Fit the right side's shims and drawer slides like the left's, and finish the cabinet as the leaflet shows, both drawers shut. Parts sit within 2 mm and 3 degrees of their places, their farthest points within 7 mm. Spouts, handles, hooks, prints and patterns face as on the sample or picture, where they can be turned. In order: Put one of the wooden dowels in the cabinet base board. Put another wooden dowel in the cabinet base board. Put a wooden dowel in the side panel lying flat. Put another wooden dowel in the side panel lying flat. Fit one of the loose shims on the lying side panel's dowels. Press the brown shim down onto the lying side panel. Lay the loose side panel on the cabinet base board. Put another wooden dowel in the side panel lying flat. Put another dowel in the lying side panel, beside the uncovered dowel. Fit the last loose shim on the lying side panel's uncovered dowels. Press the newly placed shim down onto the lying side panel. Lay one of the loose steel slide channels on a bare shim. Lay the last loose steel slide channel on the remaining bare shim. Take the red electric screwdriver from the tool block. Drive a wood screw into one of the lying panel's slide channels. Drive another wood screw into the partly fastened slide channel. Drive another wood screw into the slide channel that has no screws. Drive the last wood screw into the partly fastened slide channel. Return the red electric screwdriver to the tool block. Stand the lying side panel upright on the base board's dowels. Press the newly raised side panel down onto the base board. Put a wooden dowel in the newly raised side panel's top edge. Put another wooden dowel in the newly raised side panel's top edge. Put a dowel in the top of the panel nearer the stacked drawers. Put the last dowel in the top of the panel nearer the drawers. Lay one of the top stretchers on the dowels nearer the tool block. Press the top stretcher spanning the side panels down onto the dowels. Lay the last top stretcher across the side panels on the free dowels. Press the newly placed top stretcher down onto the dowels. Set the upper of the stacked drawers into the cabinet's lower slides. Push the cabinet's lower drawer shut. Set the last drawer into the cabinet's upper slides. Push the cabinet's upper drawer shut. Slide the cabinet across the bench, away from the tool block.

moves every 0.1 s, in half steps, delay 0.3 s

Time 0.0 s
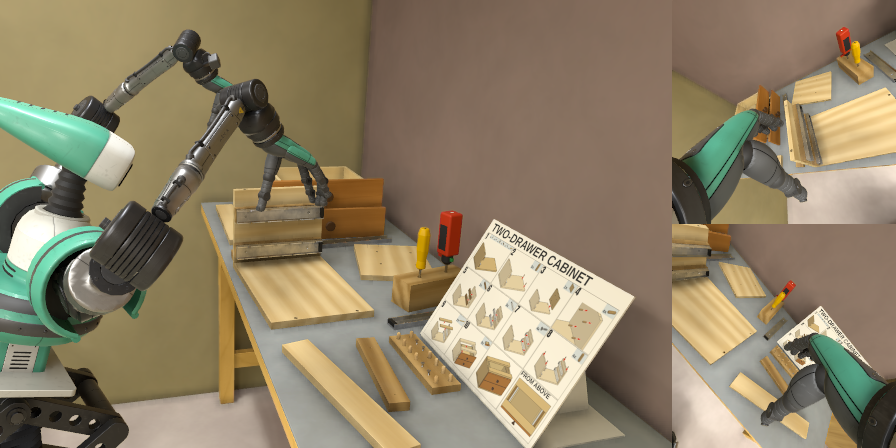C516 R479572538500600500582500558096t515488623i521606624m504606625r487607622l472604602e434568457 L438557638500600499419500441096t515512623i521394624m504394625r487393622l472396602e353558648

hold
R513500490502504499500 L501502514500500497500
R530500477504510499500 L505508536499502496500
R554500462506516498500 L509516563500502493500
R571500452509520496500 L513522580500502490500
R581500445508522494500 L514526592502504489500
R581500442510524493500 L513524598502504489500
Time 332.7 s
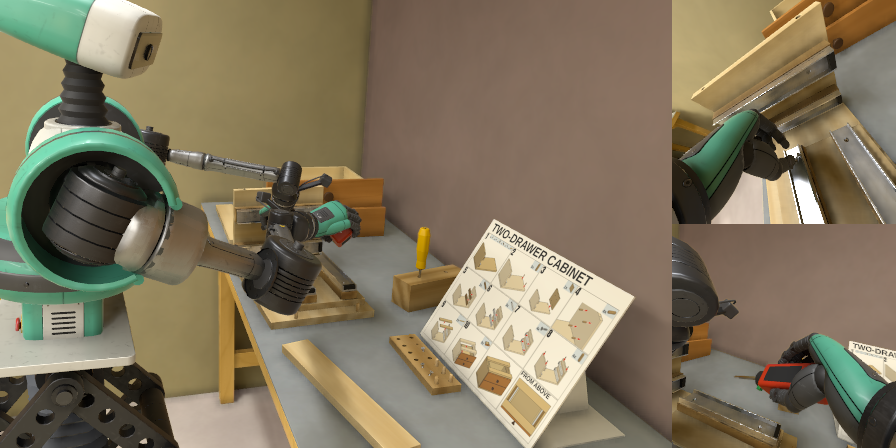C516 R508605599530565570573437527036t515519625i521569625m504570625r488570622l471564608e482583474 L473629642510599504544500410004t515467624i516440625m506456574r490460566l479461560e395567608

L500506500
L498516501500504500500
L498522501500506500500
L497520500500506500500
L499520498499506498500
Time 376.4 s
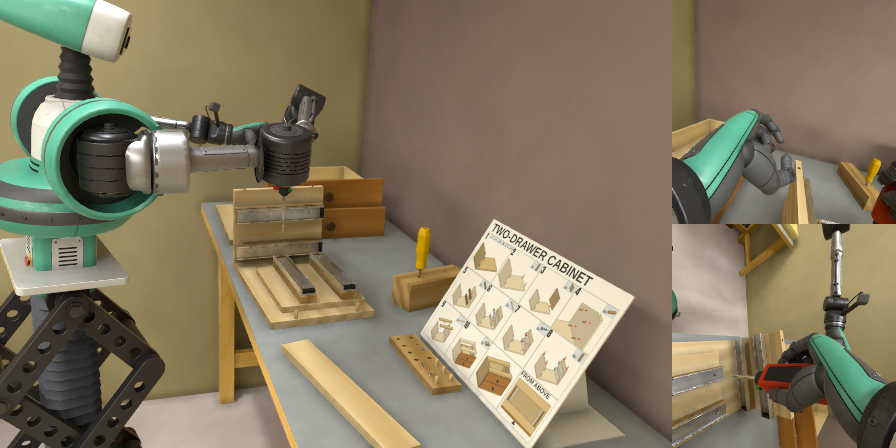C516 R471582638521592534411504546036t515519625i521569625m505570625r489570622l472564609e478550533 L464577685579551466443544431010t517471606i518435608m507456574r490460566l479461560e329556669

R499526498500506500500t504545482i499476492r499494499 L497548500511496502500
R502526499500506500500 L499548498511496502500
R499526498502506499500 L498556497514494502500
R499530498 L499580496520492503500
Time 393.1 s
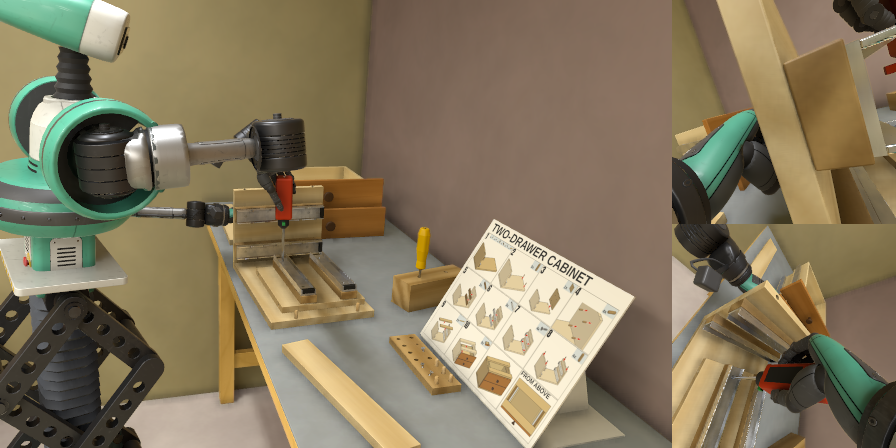C516 R471602641542591499497503600036t513519624i521569625m504570625r488571621l471564609e476546537 L462634685575565510448568448010t517471606i518435608m507456574r490460566l479461560e334608641

hold
Rl502498500
R503518498
R503520498
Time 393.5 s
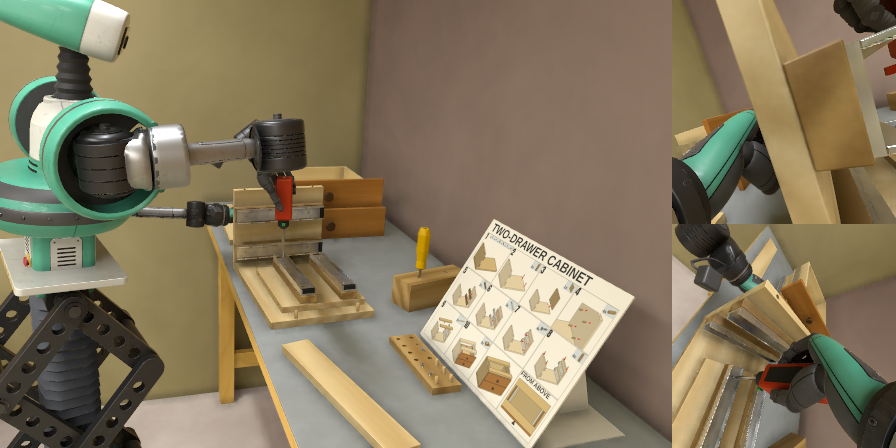C516 R471602641542591498497503600036t514519625i521569625m504570625r488570621l471564608e476547537 L462634685575565510448568448010t517471606i518435608m507456574r490460566l479461560e334608641

hold
R503522498
R503524498
R503524498
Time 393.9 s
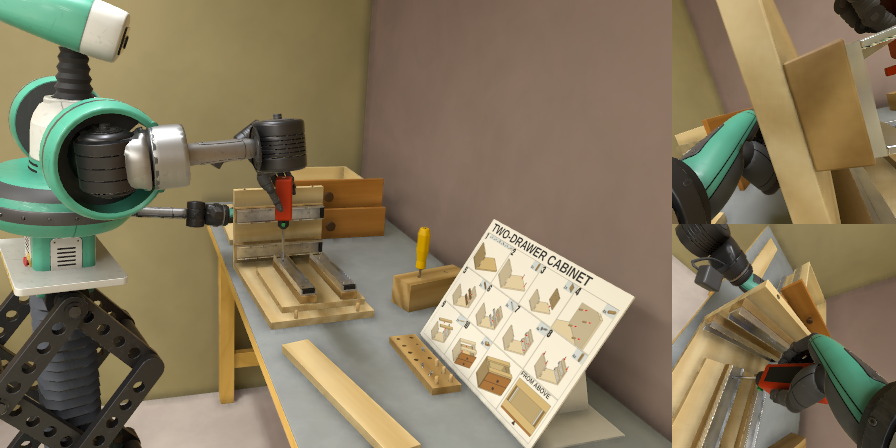C516 R471603641542591499497503600036t514519625i521569625m504570625r488570621l471564609e476547537 L462634685575565510448568448010t517471606i518435608m507456574r490460566l479461560e334608641

R503526498t506546481m500487496l501500500
hold
hold
R505522496
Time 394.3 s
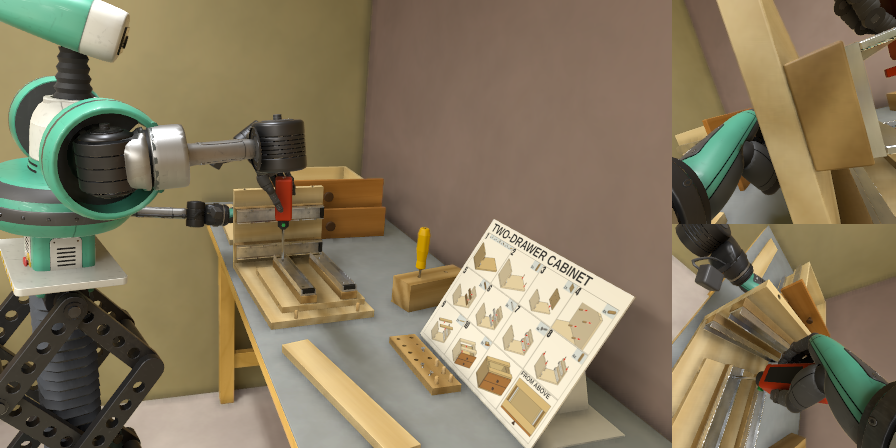C516 R471603641542591499497503600036t513519624i521569625m504570625r488571621l471564609e476547537 L462634685575565510448568448010t517471606i518435608m507456574r490460566l479461560e334608641

hold
hold
hold
hold
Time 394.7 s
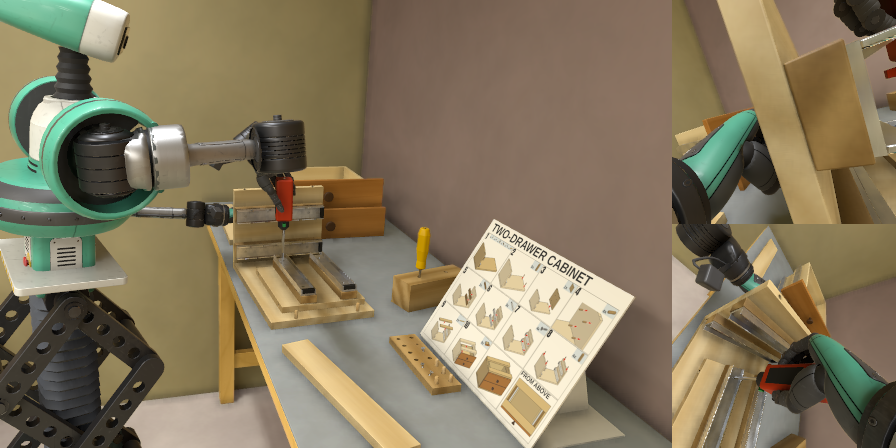C516 R471603641542591499496503600036t510518624i520568625m504570625r488571621l471566609e476547537 L462634685575565510448568448010t517471606i518435608m507456574r490460566l479461560e334608641

hold
hold
R505522496
hold
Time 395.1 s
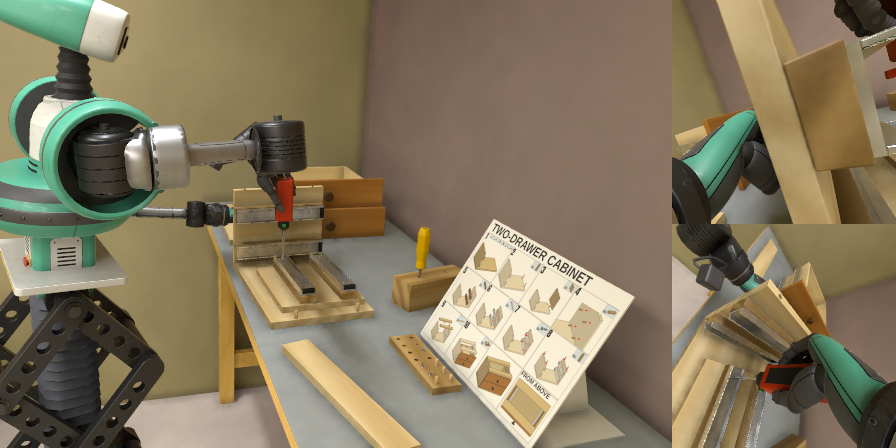C516 R471604641542591499496503600036t510518624i520568625m504570625r488572621l471566609e476547537 L462634685575565510448568448010t517471606i518435608m507456574r490460566l479461560e334608641

R505524496
R505526496
R505526496
R505528496
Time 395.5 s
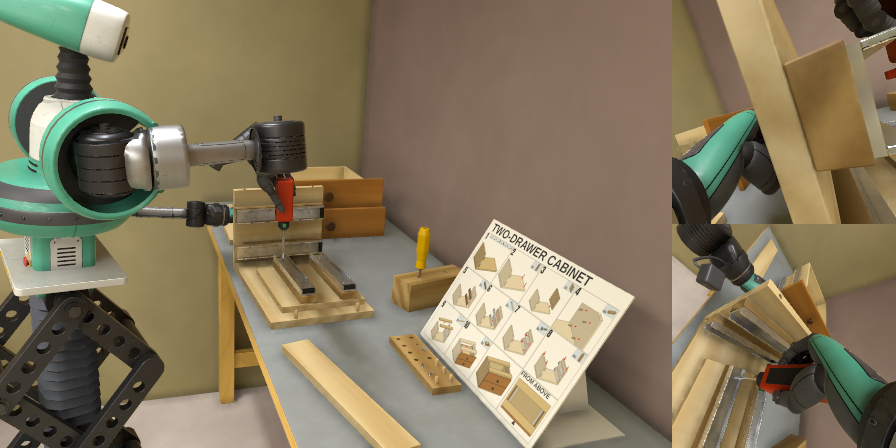C516 R471604641542591500496502600036t509518624i520567624m504570625r488572621l471566609e476547537 L462634685575565510448568448010t517471606i518435608m507456574r490460566l479461560e334608641

hold
hold
hold
hold
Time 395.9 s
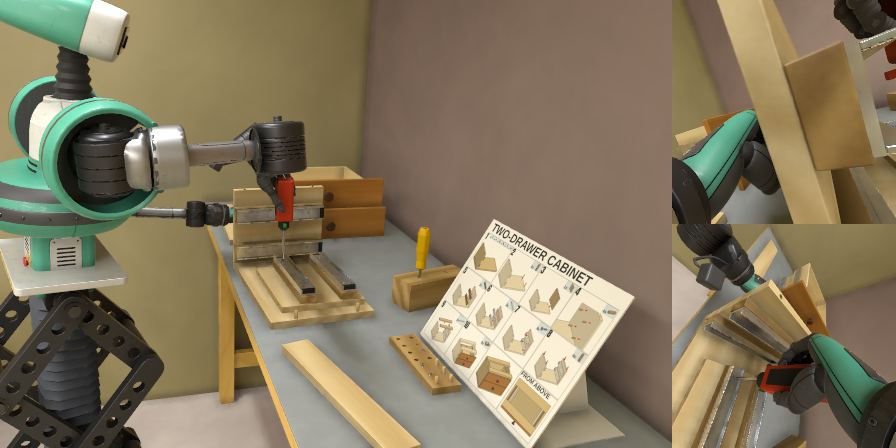C516 R471604641542591500496502600035t507517624i520566624m504569625r488572621l471566609e476548537 L462634685575565510448568448010t517471606i518435608m507456574r490460566l479461560e334608641

hold
hold
hold
hold
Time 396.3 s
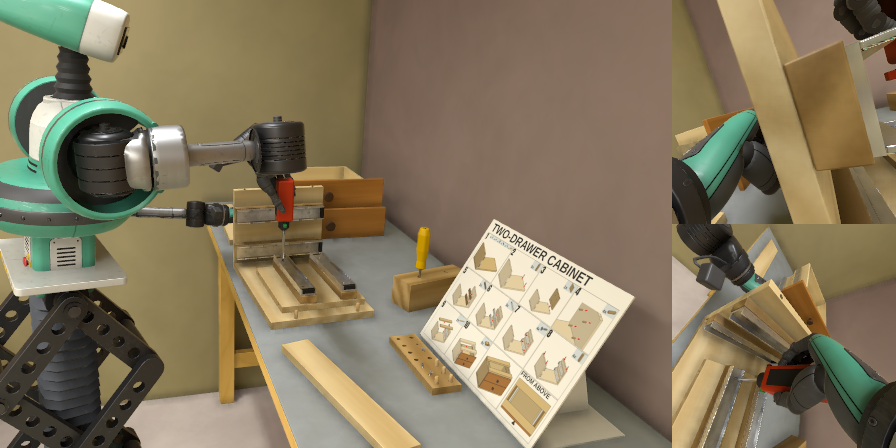C516 R471604641542591500496502600035t507517624i520566624m504569625r488572621l471566609e476548537 L462634685575565510448568448010t517471606i518435608m507456574r490460566l479461560e334608641

R505526494
R505528494
hold
R506528495
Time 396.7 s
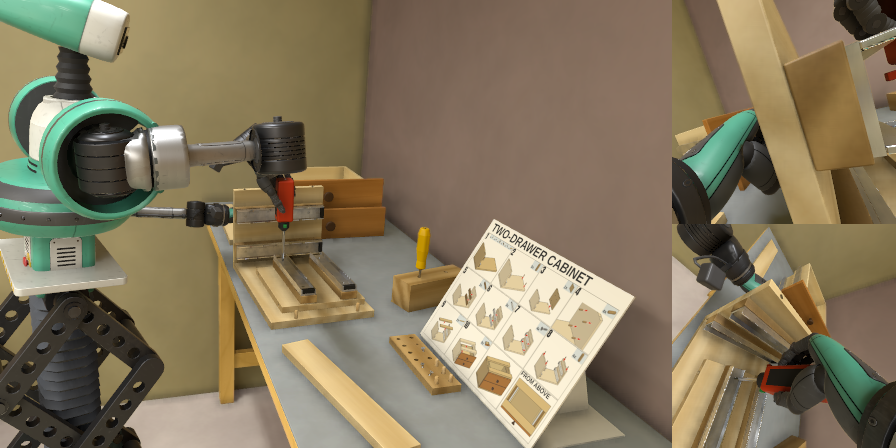C516 R471604641542591500496502600035t507517624i520566624m504569625r488572621l471566609e476548537 L462634685575565510448568448010t517471606i518435608m507456574r490460566l479461560e334608641

R506530495
hold
hold
hold
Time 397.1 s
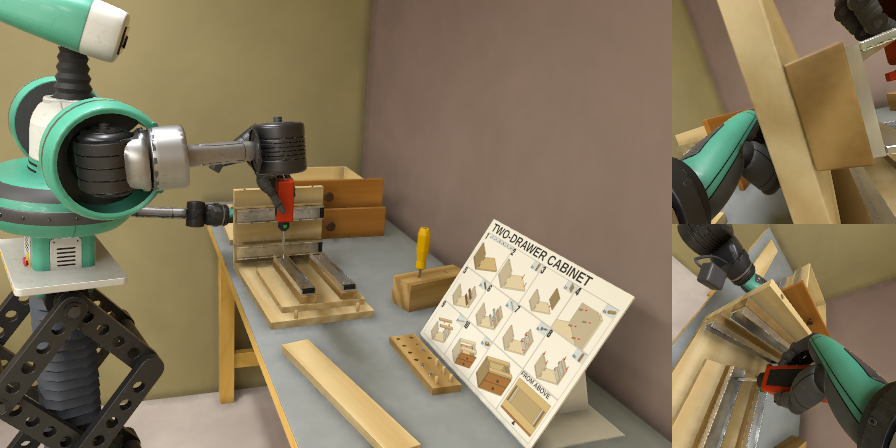C516 R471604641542591500496502600035t506517624i520566624m504569624r488572621l471566609e476548537 L462634685575565510448568448010t517471606i518435608m507456574r490460566l479461560e334608641

hold
Rr500495499l502497500
hold
hold
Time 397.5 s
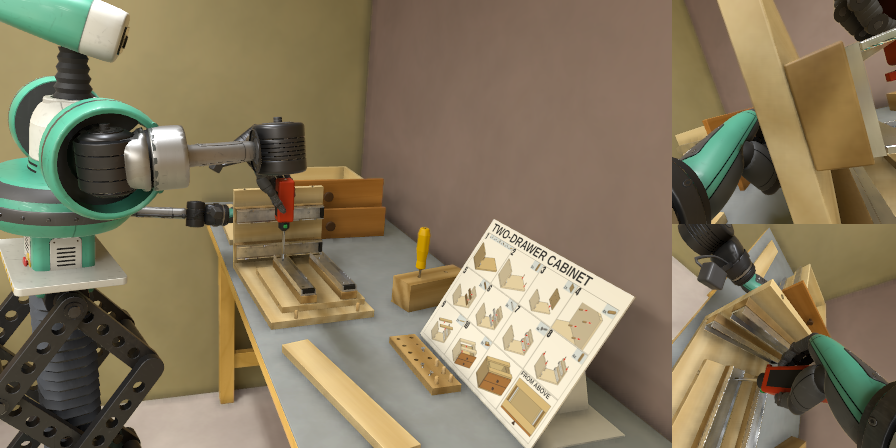C516 R471605641543591501495502600035t505517624i520565624m504569624r488572621l471566609e476548537 L462634685575565510448568448010t517471606i518435608m507456574r490460566l479461560e334608641

hold
R506530495
hold
hold
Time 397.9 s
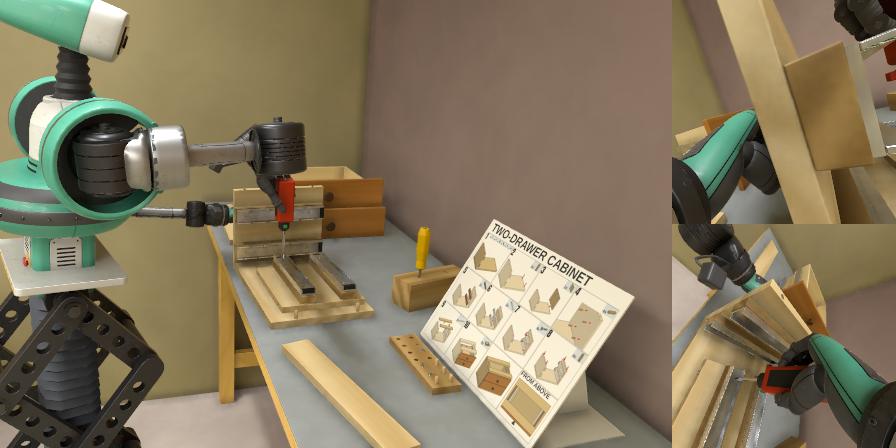C516 R471605641543591500495502600035t505517624i520565624m504569624r488572621l471566609e476548537 L462634685575565510448568448010t517471606i518435608m507456574r490460566l479461560e334608641

R505532494
hold
hold
hold
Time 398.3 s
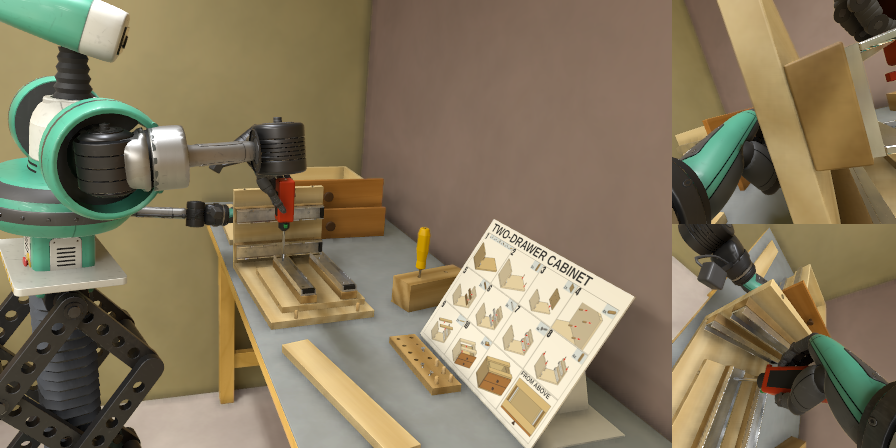C516 R471605641543590501495502600035t505516623i520565624m504569624r488572621l471566609e476548537 L462634685575565510448568448010t517471606i518435608m507456574r490460566l479461560e334608641

hold
hold
hold
hold
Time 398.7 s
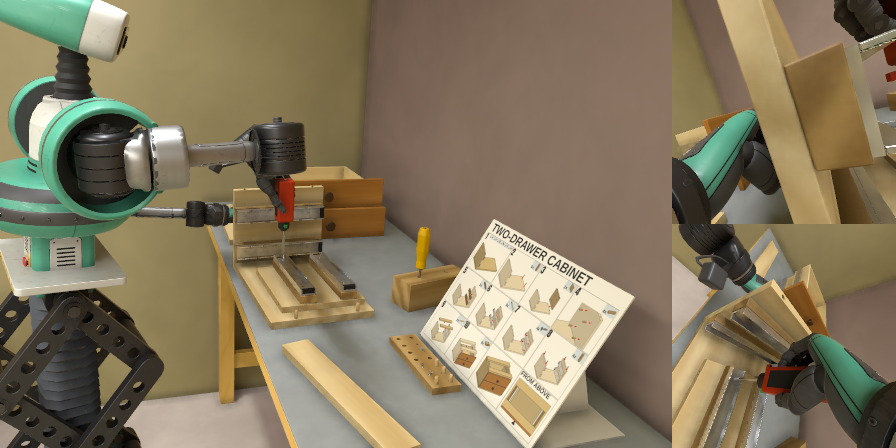C516 R470605641543590501495502600035t504516623i520564624m504569624r488572621l471566609e476548537 L462634685575565510448568448010t517471606i518435608m507456574r490460566l479461560e334608641

R505522496
R503514498
R503508498
R502502499t513548482l502500500
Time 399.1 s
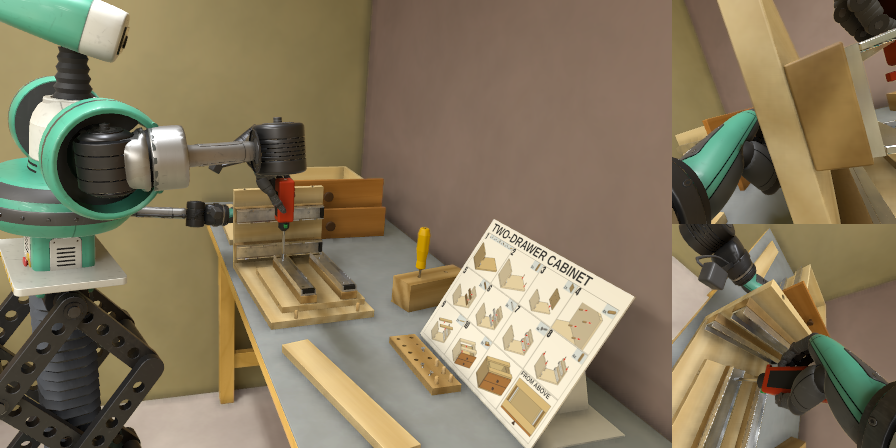C516 R470605641543590500495502600035t505516623i520565624m504569624r488572621l471565609e476548537 L462634685575565510448568448010t517471606i518435608m507456574r490460566l479461560e334608641

R502500499
hold
Rt509547482i500478492
hold
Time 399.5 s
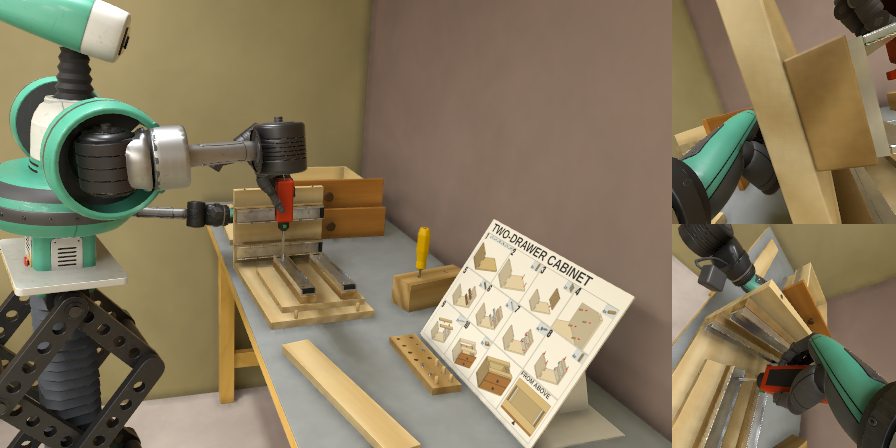C516 R470604641542591499496503600036t508517624i521566624m504569624r488572621l471565609e476548538 L462634685575565510448568448010t517471606i518435608m507456574r490460566l479461560e334608641

hold
R500496500
R500488497t507547482m500487496
R502480499
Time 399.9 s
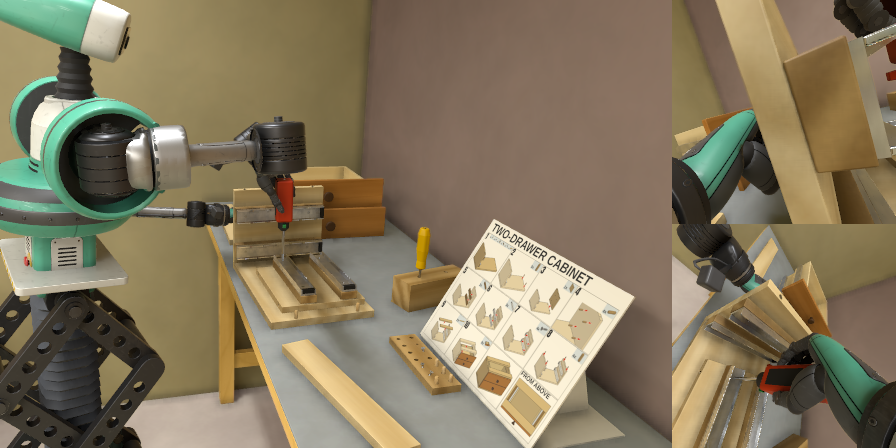C516 R471604641541591498497503600036t509517624i522566625m504569625r488572621l472565609e476548538 L462634685575565510448568448010t517471606i518435608m507456574r490460566l479461560e334608641

R500474500
R499472498t504546482l501499500e498482501
R497476500e498482501
R500484500
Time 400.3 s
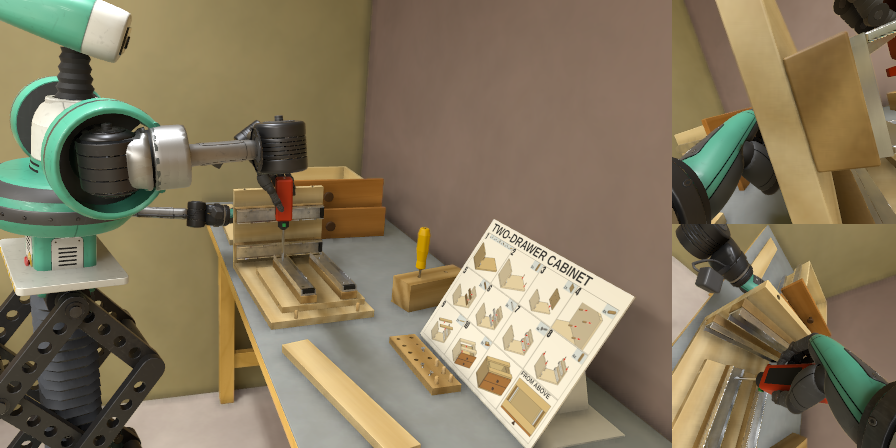C516 R471601641541591498498504600036t510518624i522567625m504569625r488572621l472565609e476546538 L462634685575565510448568448010t517471606i518435608m507456574r490460566l479461560e334608641

hold
hold
Rt503546482i498477491
hold
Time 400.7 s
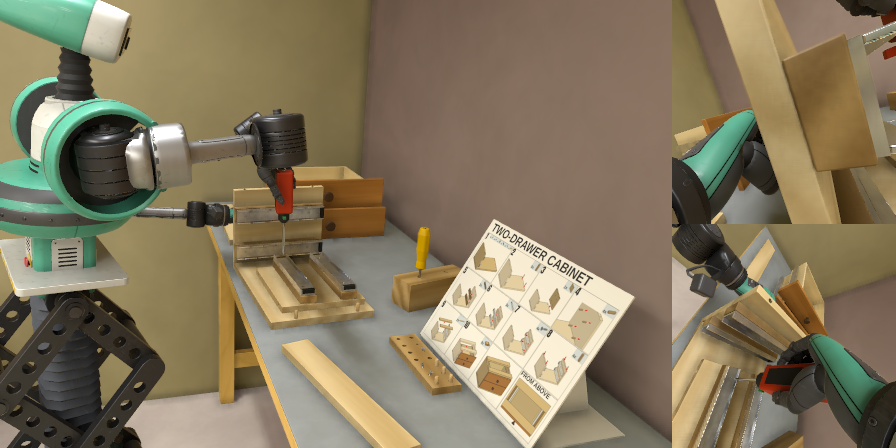C516 R471598641541591498498504600036t510517624i522567625m504569625r488572621l472565610e475544538 L462634685575565510448568448010t517471606i518435608m507456574r490460566l479461560e334608641

R497498500
R497500500
R497500500
hold
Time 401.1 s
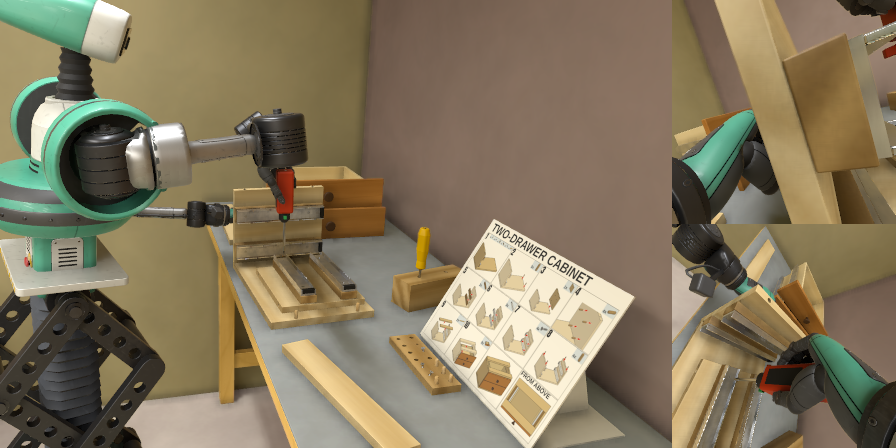C516 R471598641541591498498504600036t509517624i522567625m504569625r488572621l472565610e475544538 L462634685575565510448568448010t517471606i518435608m507456574r490460566l479461560e334608641

Rt502546482r501495499
hold
hold
R511492484500492500500 L500478500
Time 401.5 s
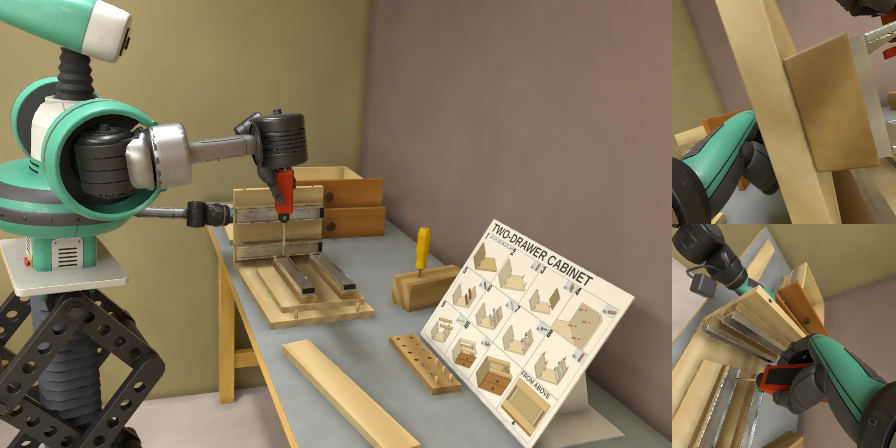C516 R471598641541591498498504600036t509517624i522567625m504569625r488572621l472565610e475544538 L462634685575565510448568448010t517471606i518435608m507456574r490460566l479461560e334608641

R526488465500484500500 L500452500
R547490443503476500500 L500428500
R558494427503470500500 L499418498
R565496419502466499500e527506395 L499408498
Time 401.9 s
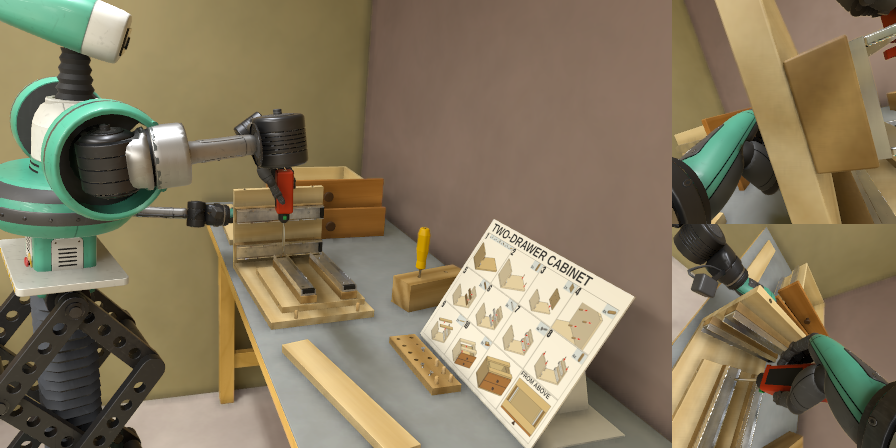C516 R472598639541591499494504600035t508517624i522566625m504569625r489572621l472566610e477544533 L462631686575565510448568448010t517471606i518435608m507456574r490460566l479461560e333605645

R566496418500464500500e518506397 L497402500
R566498418500464500500t501546482m501486495l502499499e511514407 L498400501
R566498421500464500500e504518412 L498400501
R566500421500464500500l502497499 L498406501
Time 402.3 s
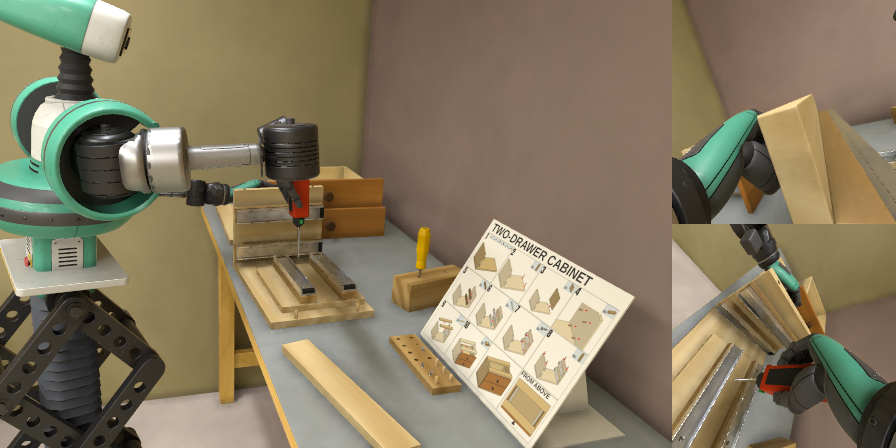C516 R485597623540591510469503595035t508517624i522566625m504569625r489572621l472566610e483546513 L462611685575565510448568448010t517471606i518435608m507456574r490460566l479461560e329591656

R567496420501464502500m500487496l502498500 L498410501
R566500418500464503500 L498426501
R567498420500464500500 L498440501
R566500421500464500500 L498466501
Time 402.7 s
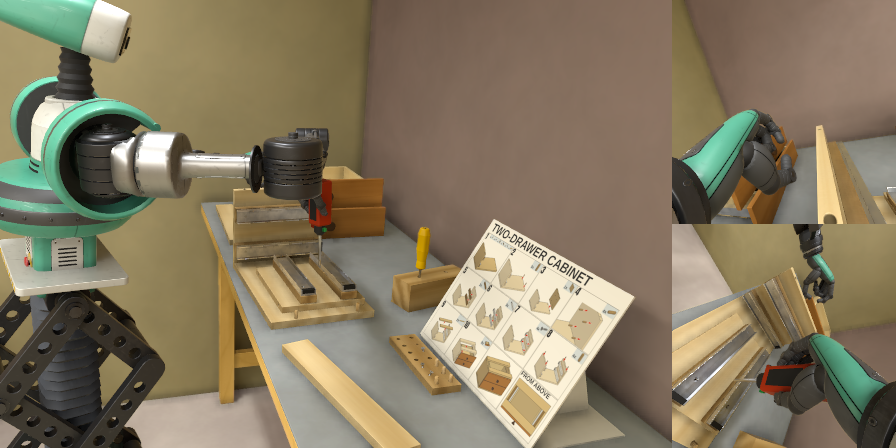C516 R498597607535591521445502584035t506517624i522566624m505569625r489572621l472566609e483551496 L462591686575565510448568448010t517471606i518435608m507456574r490460566l479461560e328576664

R564500422498464501500e496510481
R563502423498464501500e498504491 L500498500
R559502429498466501500e501506504
R545512444498470501500e502510513
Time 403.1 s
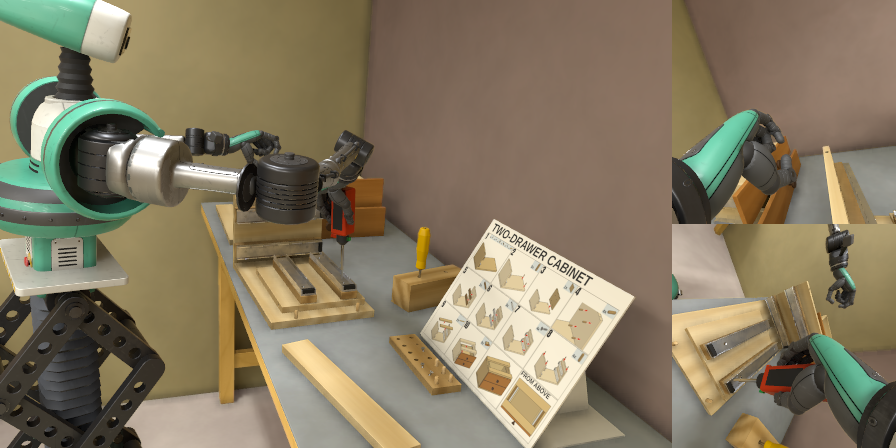C516 R509597593529591529428501569035t506517624i522566624m506569625r489572621l472567609e481555489 L462583686575565510448568448010t517471606i518435608m507456574r490460566l479461560e328571665

R528518464498476501500e503508518
R512516483498486501500e502506513
Re502500506
hold
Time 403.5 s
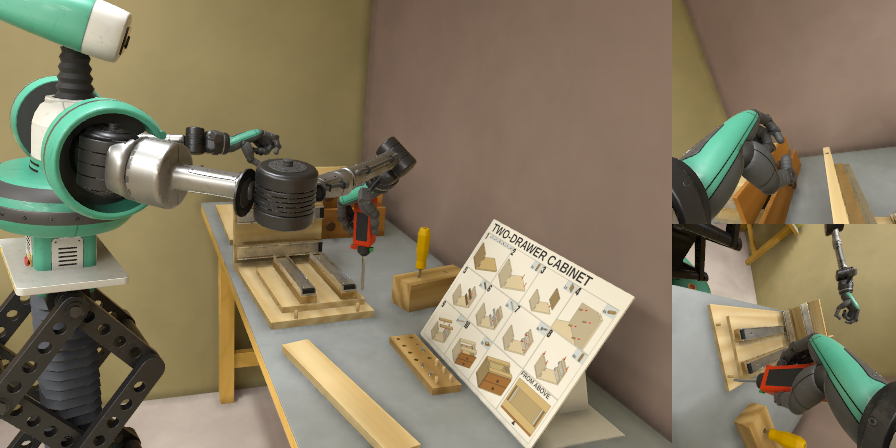C516 R519599580520591535414500551035t506517624i522566624m506569625r489572621l472567609e481557490 L462583686576565510448568449010t517471606i518435608m507456574r490460566l479461560e328571665

hold
hold
hold
R500498500
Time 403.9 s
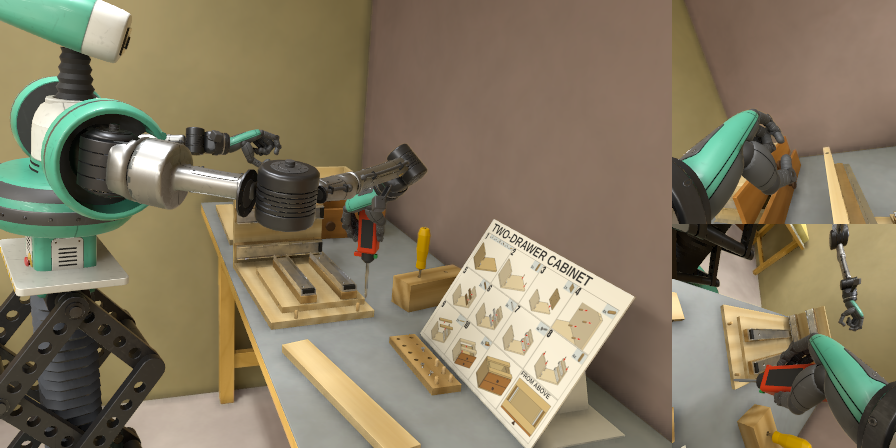C516 R520600578518592535412499547035t506517624i522566624m506569625r489572621l472567609e482557491 L462583686575565510448568448010t517471606i518435608m507456574r490460566l479461560e328571665

R503496500
hold
hold
R499498498
hold
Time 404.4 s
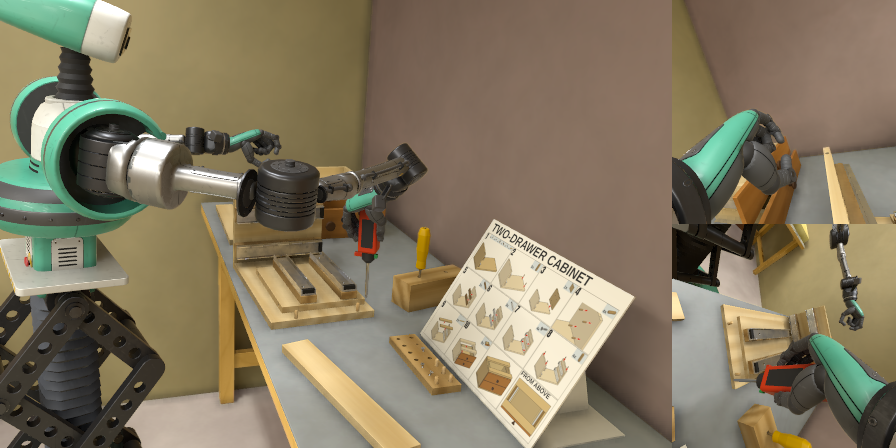C516 R521600578518592535412500548035t506517624i522566624m506569625r489572621l472567609e482557491 L462583686576565510448568449010t517471606i518435608m507456574r490460566l479461560e328571665

Rt504546482m499487495l501498500 B500496500
B502486500
B504472500
B506458499
B507448499
B508442499
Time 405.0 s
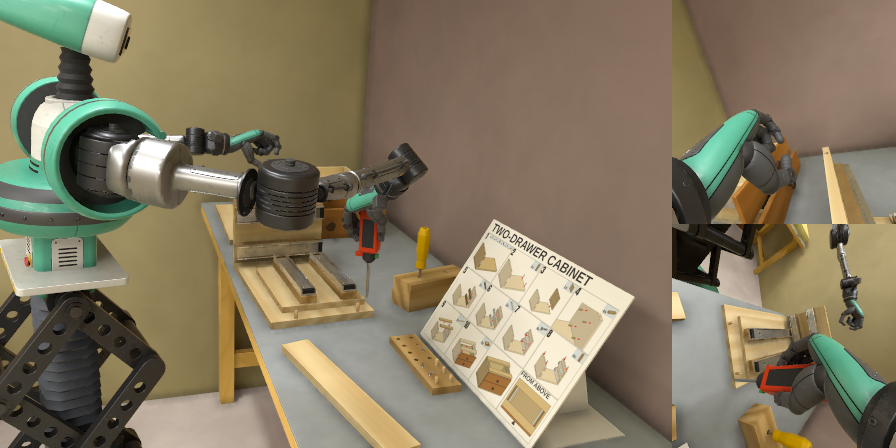C516 R523600576519592534412500548035t506517624i522566624m505569624r489572621l472566609e485557487 L464584683576564509449568448010t517471606i518435608m507456574r490460566l479461560e331571661

B509441499
B508445499
B507453499
B505464500
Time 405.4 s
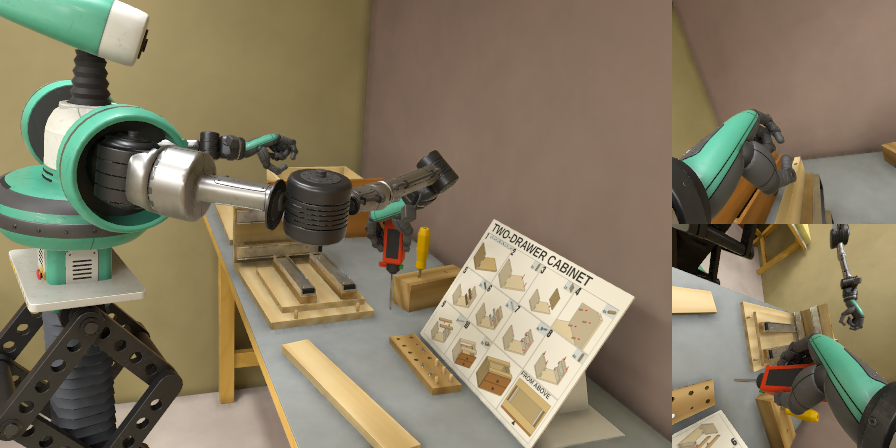C516 R537600558519592535412500548035t506517624i522566624m505569624r489572621l472566609e500557469 L479583666575565510448568449010t517471606i518435608m507456574r490460566l479461560e346571644

B503478500
hold
hold
hold
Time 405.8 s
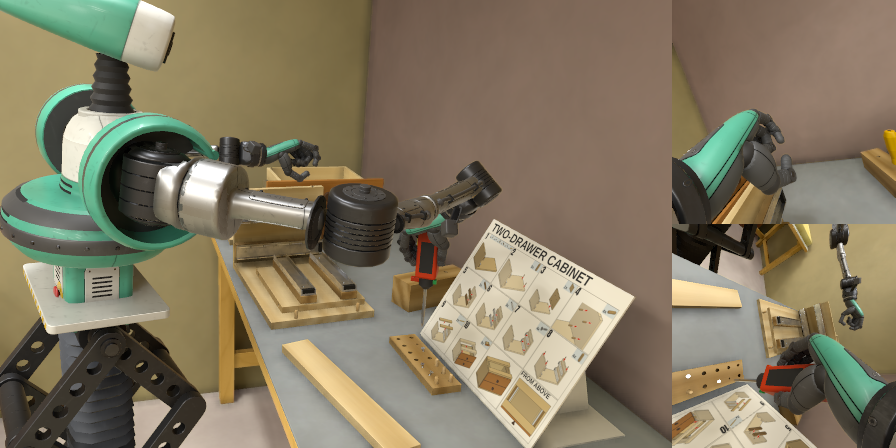C516 R550601543518592535412499548035t506517624i522566624m505569624r489572621l472566609e510557456 L491583651575565510448568449010t517471606i518435608m507456574r490460566l479461560e357571631

hold
hold
hold
hold
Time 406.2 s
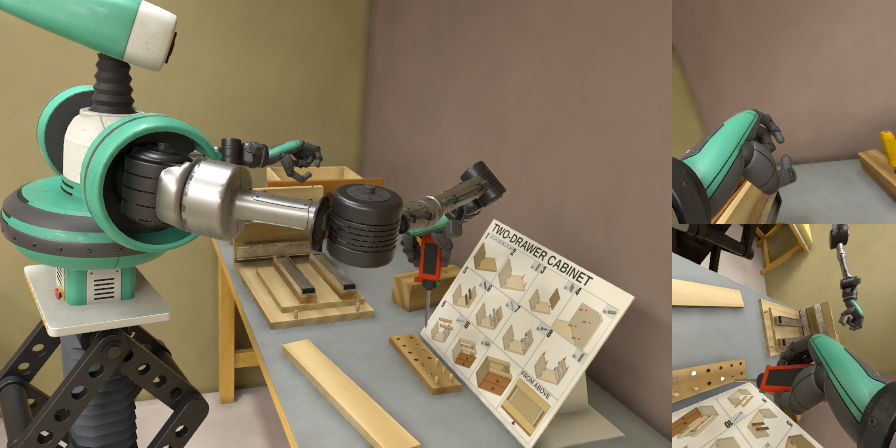C516 R549600544519592535412500548035t506517624i522566624m505569624r489572621l472566609e510557456 L490583652576565509448568449010t517471606i518435608m507456574r490460566l479461560e356571631

hold
Rt504546483i498477491
hold
L500498497
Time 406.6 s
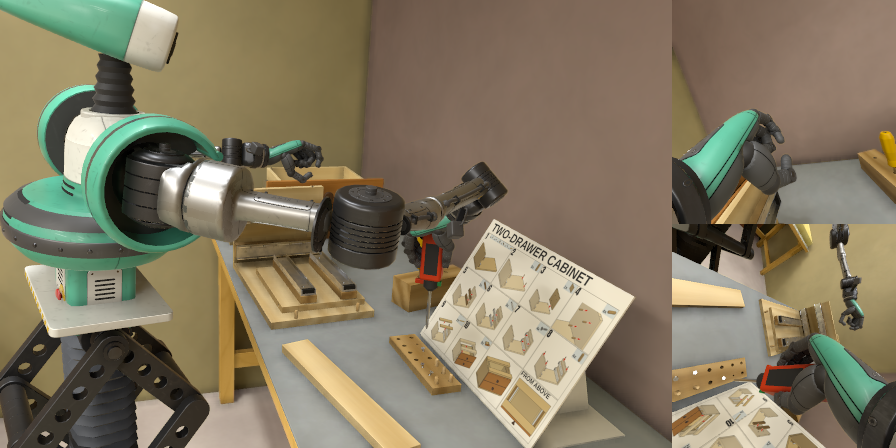C516 R550600543519592535412500548035t506517624i522566624m505569624r489572621l472566609e510557456 L491583651576565510448568449010t517471606i518435608m507456574r490460566l479461560e357571631

R500510497 L514498482
R500522497502500499500 L531498464503498500500
R500532497 L547498445504498502500
R500532497 L560498430507496502500
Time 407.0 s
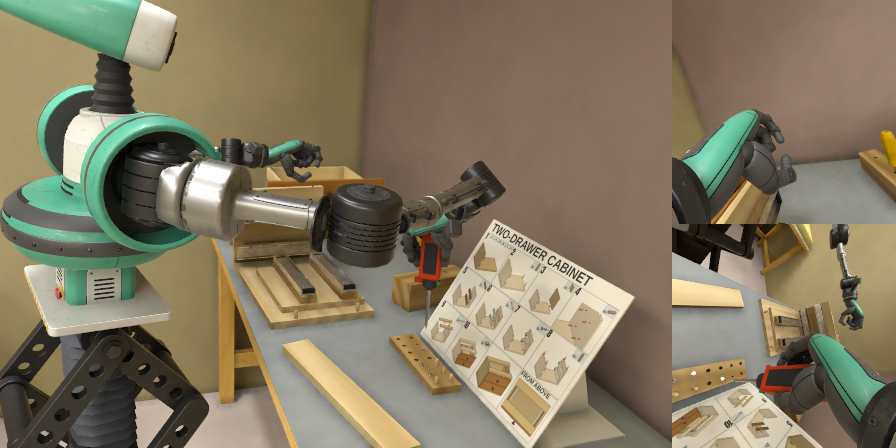C516 R549601543519592535412500548035t506517624i522565624m505569624r489572621l472566609e510557456 L492583650576565510448568449010t517471606i518435608m507456574r490460566l479461560e358572631

R500522497 L569498421508496504500
R499508498 L572498416507496502500e594554485
L572498416507498502500
L572498416507498502500
